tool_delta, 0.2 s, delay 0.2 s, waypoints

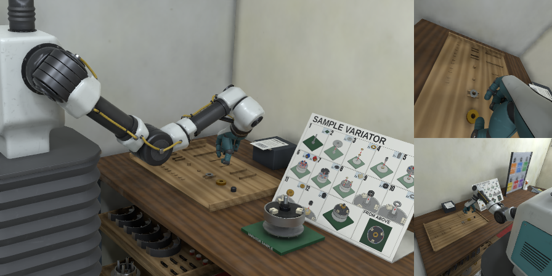R 72 671 1751, -16 99 -2, -25 -2 97, 22, tips 17 21 106, 17 73 108, 6 44 74, -10 40 66, -21 39 60. Base. Camera 761, 1 32 95, 100 -4 0

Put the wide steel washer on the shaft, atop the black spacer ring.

R511568539501498490499t500500500m500500500r500500499l499500499 B500500500
